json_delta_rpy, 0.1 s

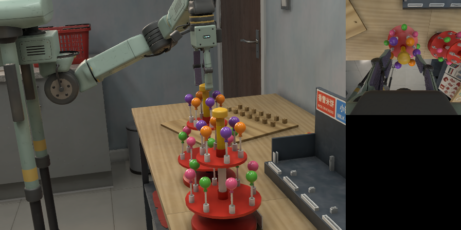R 629 -359 287, 1 -2 -100, -1 -100 2, 60. Base. Camera 359 -1520 544, 14 95 -28, 98 -17 -6

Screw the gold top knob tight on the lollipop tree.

{"arm": {"position": {"x": 6.1, "y": 10.1, "z": 6.0}, "rotation": {"roll": -1.6, "pitch": -1.6, "yaw": 0.0}}}
